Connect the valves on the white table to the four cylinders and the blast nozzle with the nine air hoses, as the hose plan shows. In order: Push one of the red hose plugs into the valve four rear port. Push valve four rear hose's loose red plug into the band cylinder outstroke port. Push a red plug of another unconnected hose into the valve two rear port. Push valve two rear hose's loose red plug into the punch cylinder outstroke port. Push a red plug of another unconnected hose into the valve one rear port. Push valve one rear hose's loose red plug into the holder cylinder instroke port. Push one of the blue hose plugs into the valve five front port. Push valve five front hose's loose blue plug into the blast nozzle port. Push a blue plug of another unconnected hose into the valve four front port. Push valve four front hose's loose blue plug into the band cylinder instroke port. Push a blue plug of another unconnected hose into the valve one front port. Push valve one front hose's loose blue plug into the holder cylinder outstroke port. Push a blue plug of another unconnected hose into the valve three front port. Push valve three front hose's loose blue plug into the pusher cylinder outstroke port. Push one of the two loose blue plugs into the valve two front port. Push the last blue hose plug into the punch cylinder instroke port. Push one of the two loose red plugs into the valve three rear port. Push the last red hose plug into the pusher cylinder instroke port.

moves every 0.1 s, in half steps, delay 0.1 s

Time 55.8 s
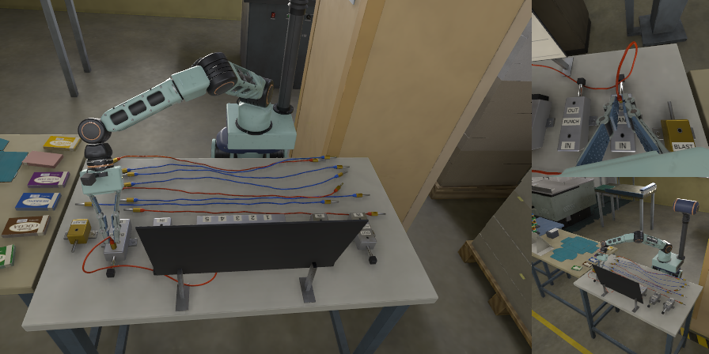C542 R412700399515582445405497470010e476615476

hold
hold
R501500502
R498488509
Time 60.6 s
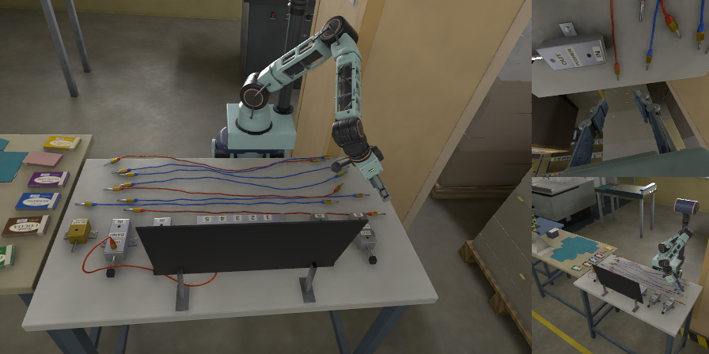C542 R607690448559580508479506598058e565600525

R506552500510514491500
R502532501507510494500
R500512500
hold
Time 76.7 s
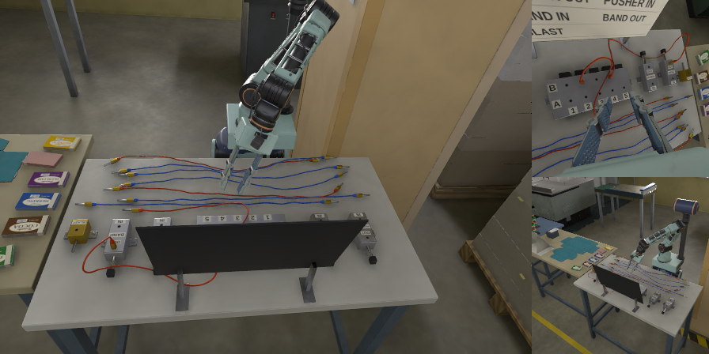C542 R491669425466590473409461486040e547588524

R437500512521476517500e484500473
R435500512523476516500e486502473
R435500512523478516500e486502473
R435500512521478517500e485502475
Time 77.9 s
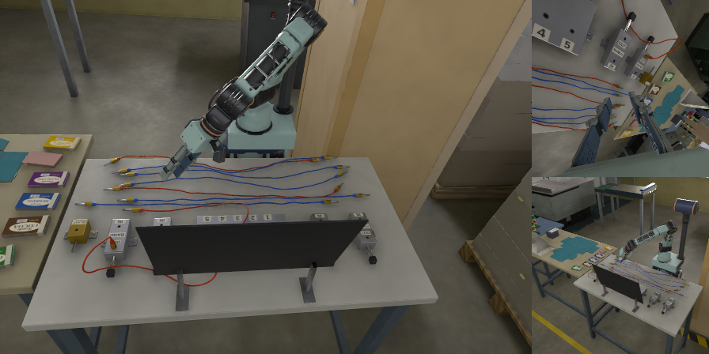C542 R447669434441580495451459423040e536588508

R446514509521478517500
R454528507521476517500
R462542507521476517500
R469550507521478517500
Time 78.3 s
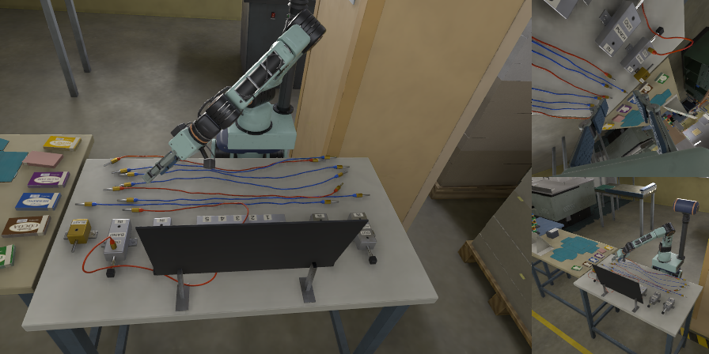C542 R436674436433574497470469410058e535591503

R473556506523478516500
R476558503521476517500
R476560503521476517500
R478560504521478515500
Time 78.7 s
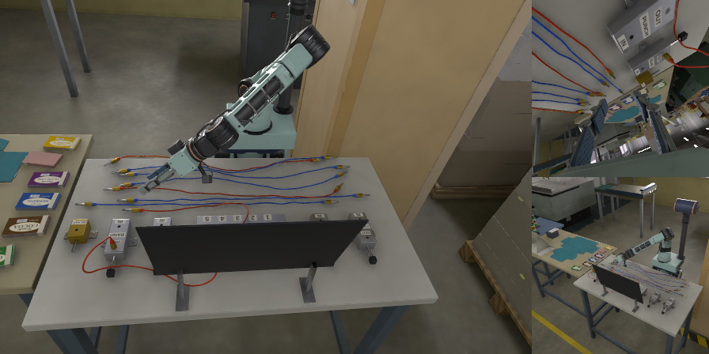C542 R430686437424565496490483402058e538598494

R484558502518480513500
R488554503518482513500
R494542502513486511500
R498530501508490506500
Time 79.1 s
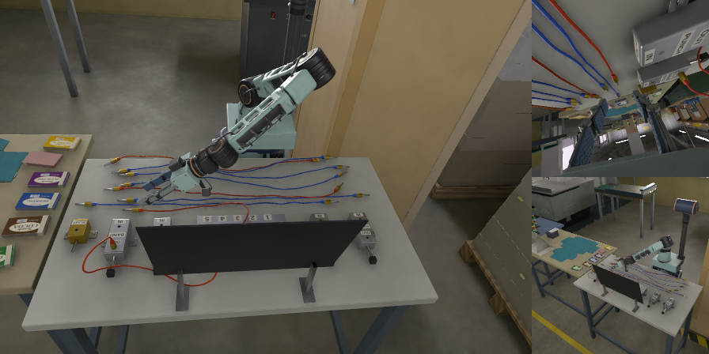C542 R426698438419558494505497400058e544610485

R500516500505494503500
hold
hold
hold
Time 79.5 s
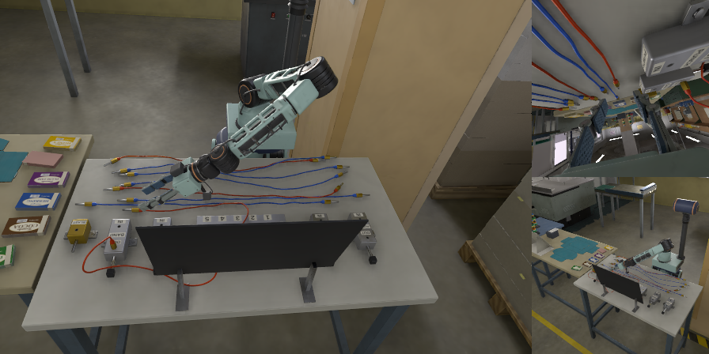C542 R426701438418556493509501400058e546615483

R494506500499502498464
R486516502
R482524501500504500500
R482528501
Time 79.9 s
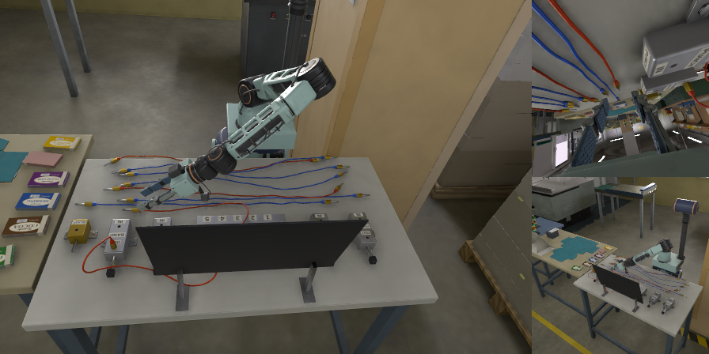C542 R424703438418557494508500400045e545615481

R488530501500502500500
R494530502
R500526500
R500522500
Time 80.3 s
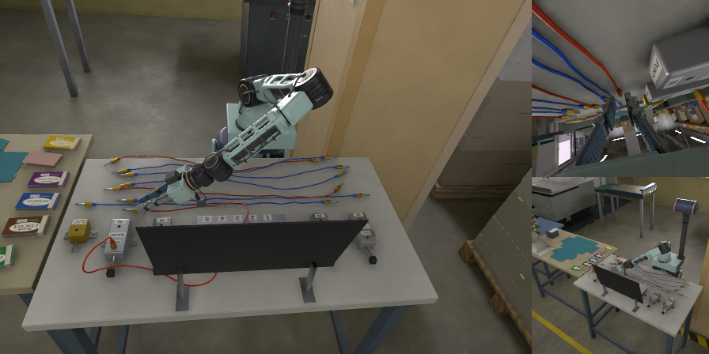C542 R422710438418557495506501400022e543621477

R500516500
R500510500
R500504500
hold
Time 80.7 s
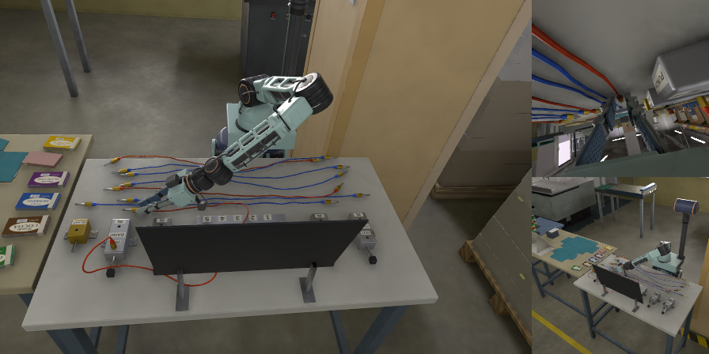C542 R422713438418557495506500400022e544623475

R500500500500500500478
hold
hold
hold
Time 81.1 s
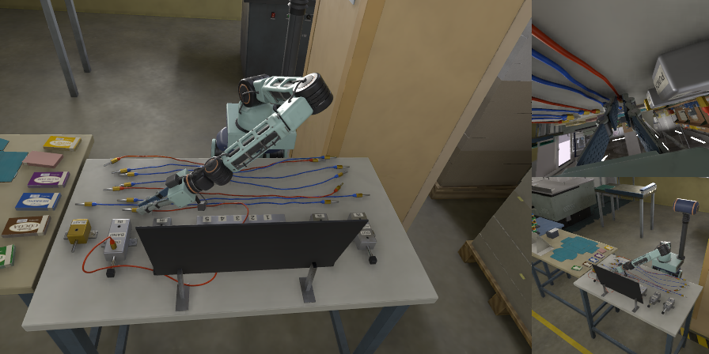C542 R422713438418557495506500400011e544624475

hold
hold
R500498500
R500480500499502496500
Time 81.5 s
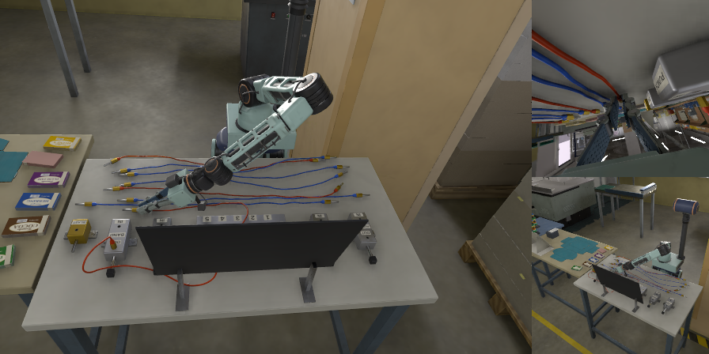C542 R422713438418557495506500400010e544624475

R499460498496504493500
R501444498492508486500e458422535
R505436495490512480500e442408546
R506436490488514474500e427406550
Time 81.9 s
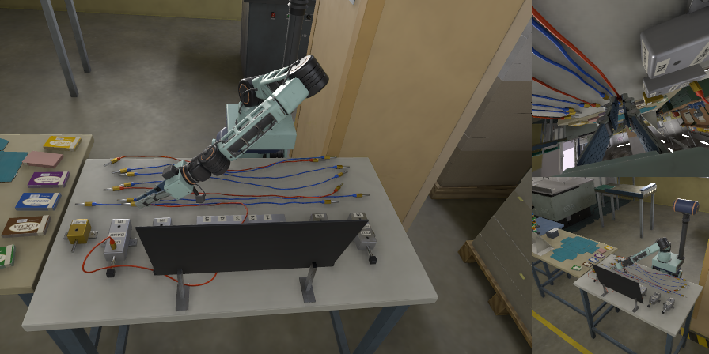C542 R423704437422563496502496400010e539613480

R505440488485516471500
R506444486485516471500
R508442485485516471500
R509442487485516471500
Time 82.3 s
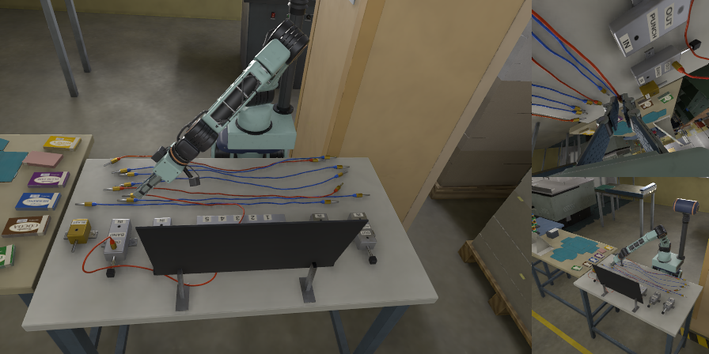C542 R424691435437577497488486402010e523595491

R507442488485516471500
R506442486485516471500
R508442485485516469500
R508442485485516469500
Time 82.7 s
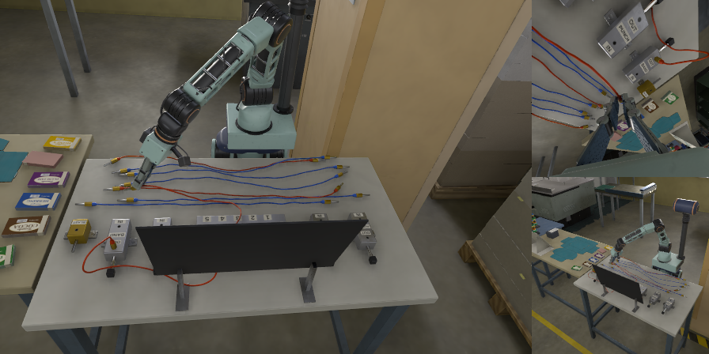C542 R426678432455589495472480406010e511587500

R508444485485516471500
R508446485485516471500
R508446485485516471500
R510456478485516471500
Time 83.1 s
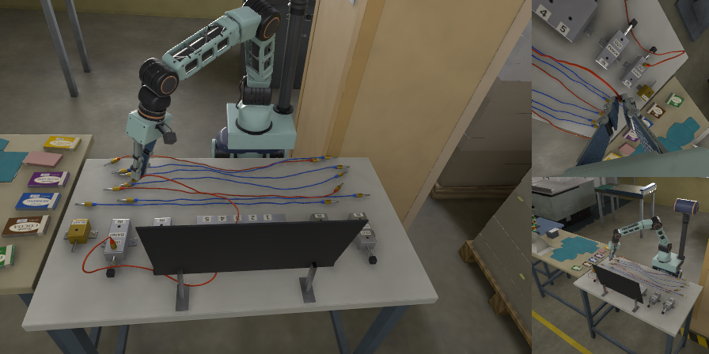C542 R427665429475596488456478413010e502585503

R516468468485516471500
R521484457485516471500
R523494450484516471500e477520471
R526500445484516471500
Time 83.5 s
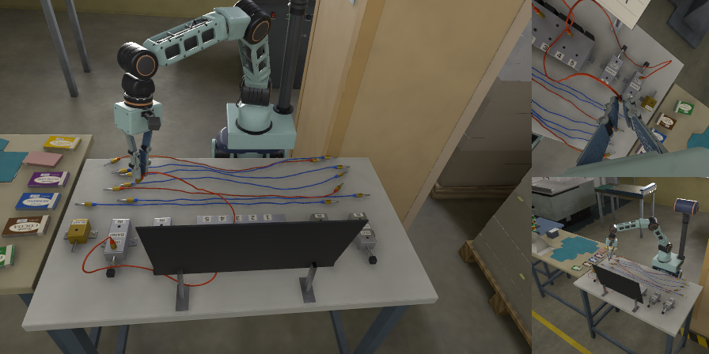C542 R431659421494598480441480422010e496587501

R528500444485516471500
R526502447485518469500
R524508452483518469500
R518524462484516471500
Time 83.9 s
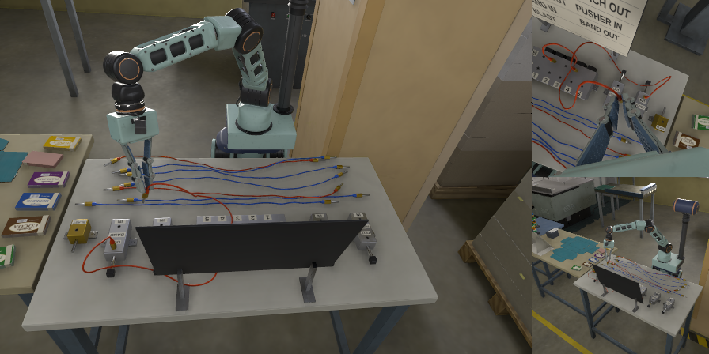C542 R437660409512594468427487433010e490591495

R516542468485516471500
R510568476487514475500
R506586486488512479500
R502588493491510484500
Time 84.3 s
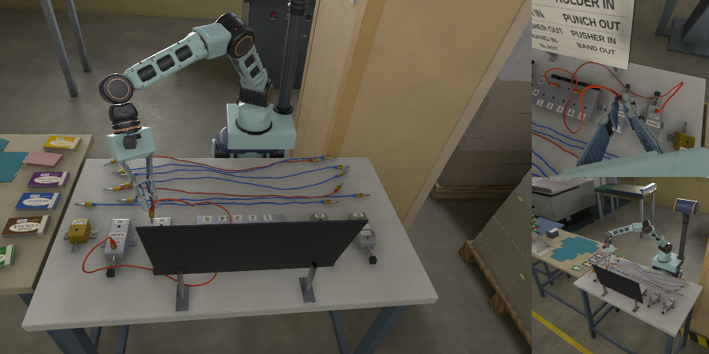C542 R440669403525587458419495441010e485594493

R499580498495506491500
R502564499496504495500
R500546500497502497500e496512487
R501522502
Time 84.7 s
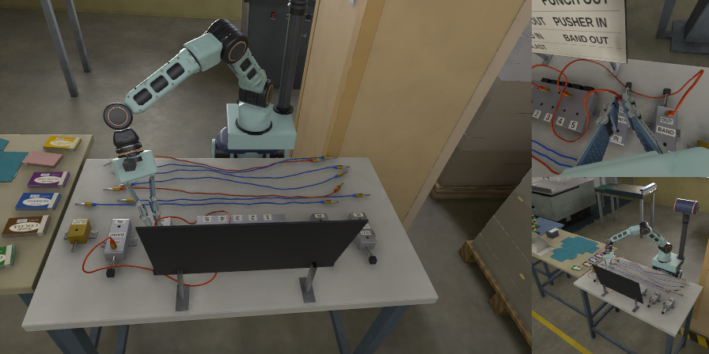C542 R440687402530582451416499446010e481598490

R502506499
hold
hold
R498504501501502498500
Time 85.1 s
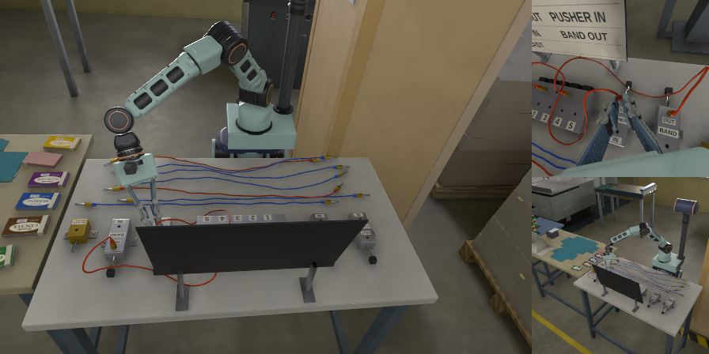C542 R440689402531582451416499446010e481599489

R498506501503502495500
R498508501503500495500
R498510501503500497500
R500510500
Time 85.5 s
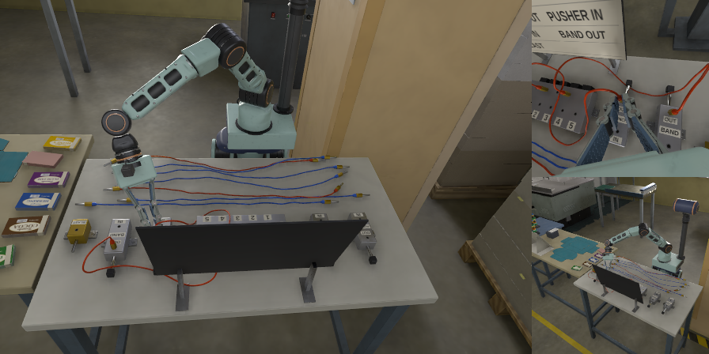C542 R440691402533582452415503447010e480600488

R500510500
R500512500
R500514500
R500516500
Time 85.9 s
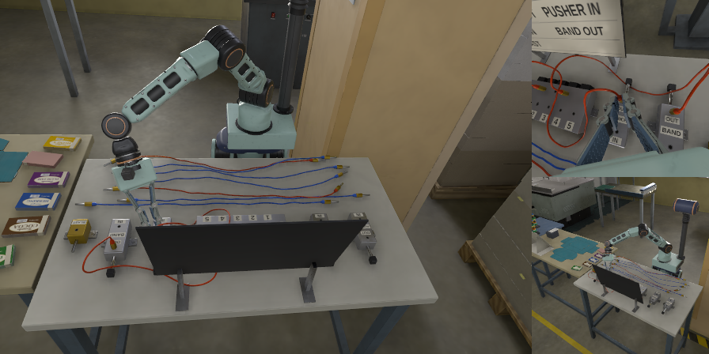C542 R440693402533582453415503447010e479601487

R500520500
R500522500
R500528500
R500532500
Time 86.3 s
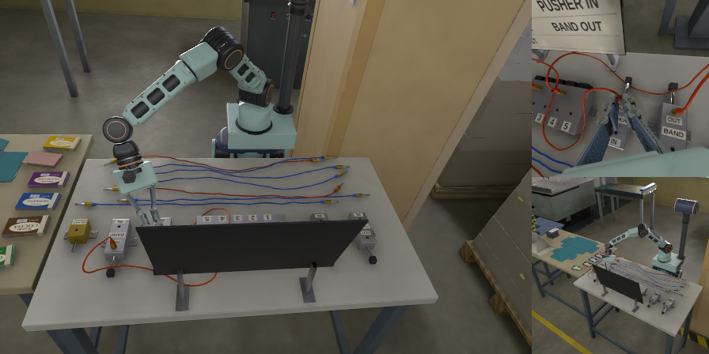C542 R440696402533581452415503447010e479602486

R500534500
R500542500
R500548500
R500548500
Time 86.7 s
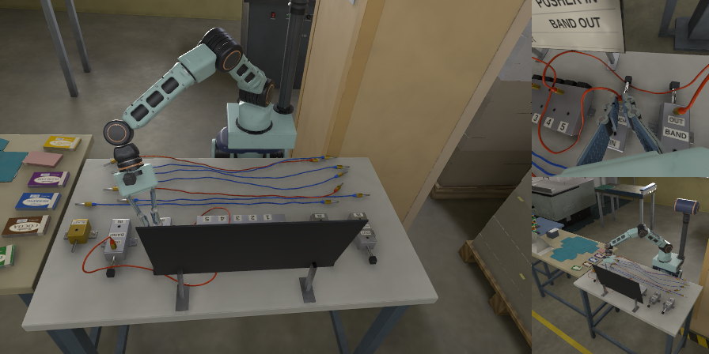C542 R440698402533580451415502447010e477603486

R500542500
R500540500
R500538500
R500528500
R500514500
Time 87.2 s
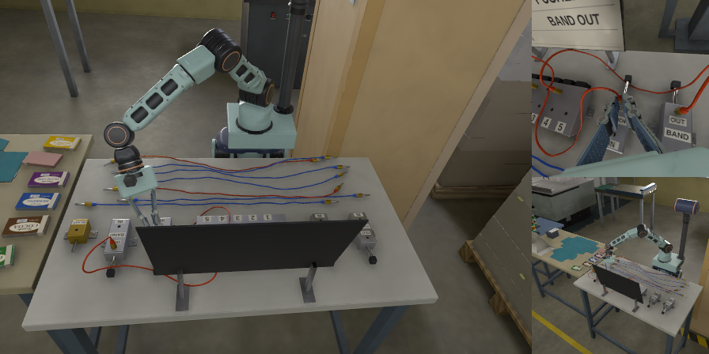C542 R440700402534580450416502446010e477603485

R500504500
R500498500
R500496500
hold
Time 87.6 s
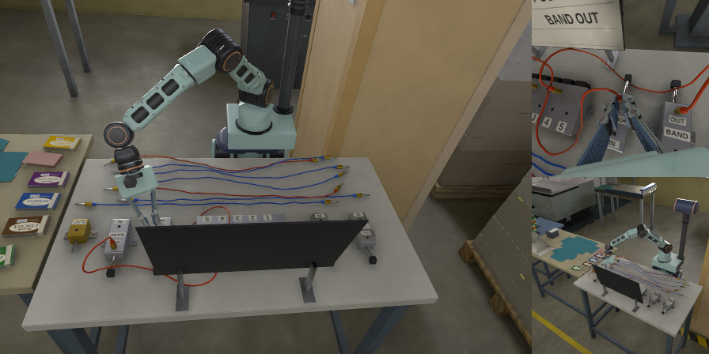C542 R440699402533582453415503447010e478603486

hold
R498496501500500500513
hold
hold
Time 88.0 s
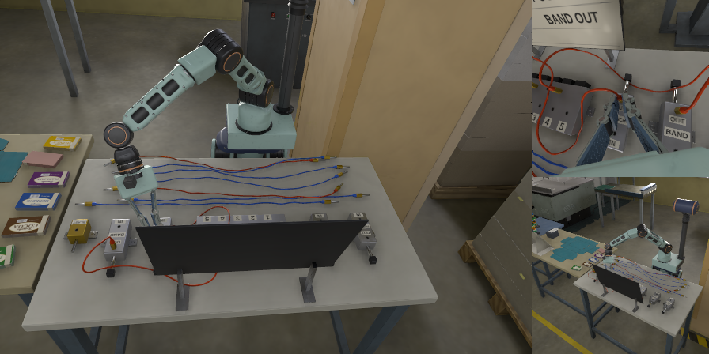C542 R440699402533582453415503447012e478603485

hold
hold
R502502499
R497494505
R491478513
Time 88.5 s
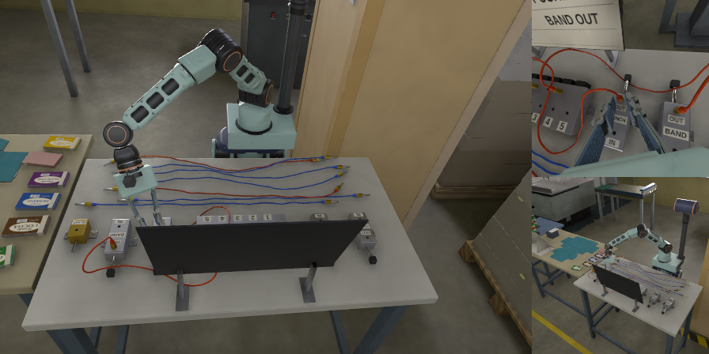C542 R440699402533582453415503447024e478603486

R484458523
R478442533501498504500
R474438539503494512516e515474523
R476438538507488519500
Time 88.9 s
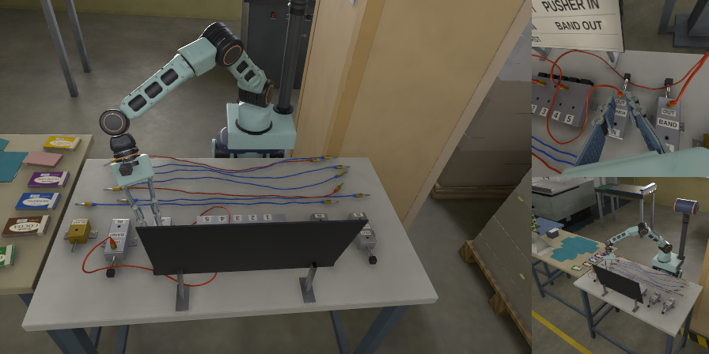C542 R437691407532582453416502446023e478599490

R480446533512482526500
R482454530512482528500
R483458528510482528500
R483460528510480528500
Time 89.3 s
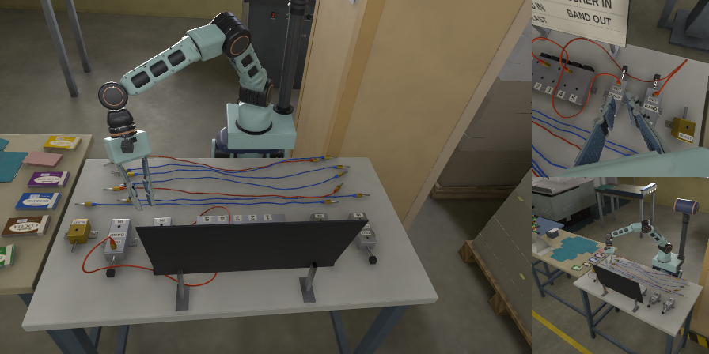C542 R432680414523589461421494438024e484594494

R482464530512480528500
R480472533513482530500
R478482540511482530500
R473490545510482528500
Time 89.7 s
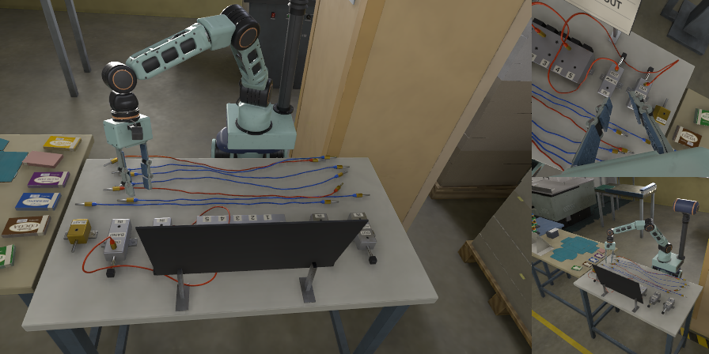C542 R428671421506596472435483426040e489590498

R469496551512482528500
R469500551513482530500
R471502550511482530500
R471500552510482528500
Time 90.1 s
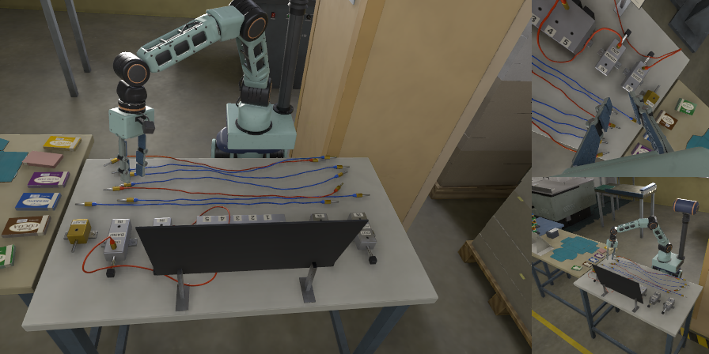C542 R422669432488597480451477416040e494585504

R469500552512482528500e525484528
R469500551512482528500
R471502550513482530500
R469502551511482530500
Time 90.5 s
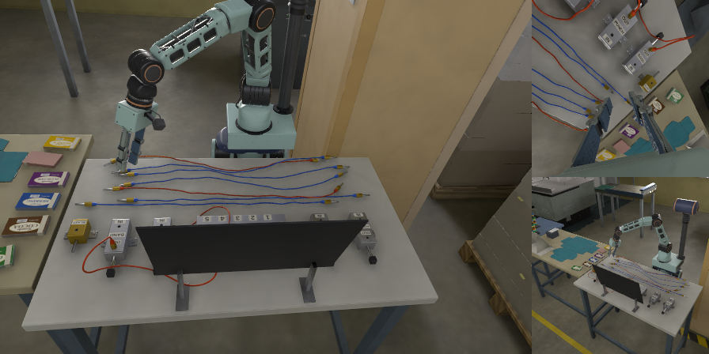C542 R416669442473595484467475409040e499581511

R471510546511482530518
R476522538512482528500
R482534530512482528500
R484544525511484530500
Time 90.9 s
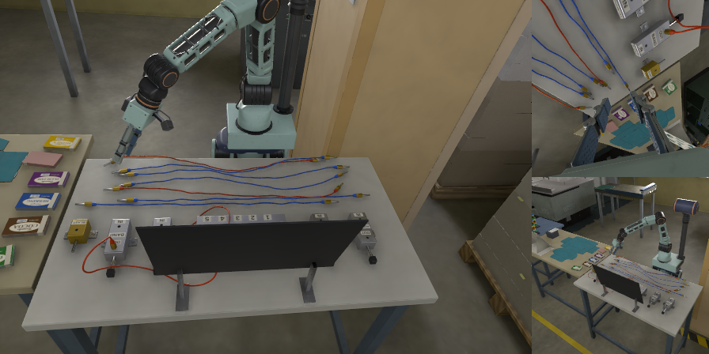C542 R409672453452587487488478403052e502578518

R486552523511482530500
R487554520513482530500
R487554520512482528500
R488554518510482528500
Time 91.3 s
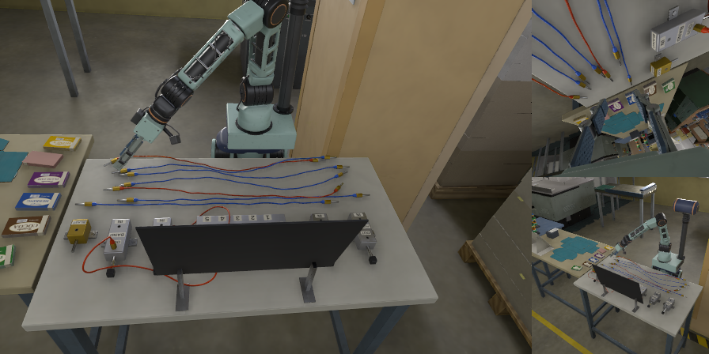C542 R406682458436576486505486401058e509581512

R488554518510484528500
R493554512510484526500
R494550508508486521500e567610398
R495540505504490515500e542592428
